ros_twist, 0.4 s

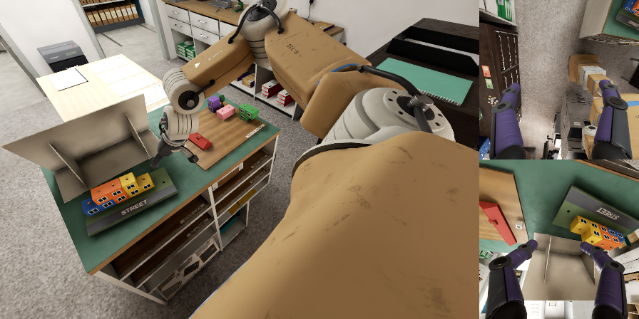R 502 -299 178, 53 -1 -85, 0 100 0, 70, tips 0 -44 146, 0 43 146. L 382 426 629, 0 0 -100, 0 -100 0, 126, tips 0 75 146, 0 -74 147. Base. Head -56 49. Camera 59 -65 665, 37 -55 -75, -83 -56 0

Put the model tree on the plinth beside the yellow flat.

right_twist: {linear: {x: 0.000, y: -0.001, z: 0.000}, angular: {x: 0.00, y: 0.00, z: 0.00}}
right_gripper: {position: 0.071}
right_thumb: {thumb_x: 0.000, thumb_y: 0.000, thumb_z: 0.000}
right_index: {index_x: 0.000, index_y: 0.000, index_z: 0.000}
left_twist: {linear: {x: 0.000, y: -0.001, z: 0.001}, angular: {x: 0.00, y: 0.00, z: 0.00}}
left_gripper: {position: 0.126}
left_thumb: {thumb_x: 0.000, thumb_y: 0.000, thumb_z: 0.000}
left_index: {index_x: 0.000, index_y: 0.000, index_z: 0.000}
cmd_vel: {linear: {x: -0.092, y: -0.257}, angular: {z: 0.397}}
head: {pan: 0.00, tilt: 0.00}
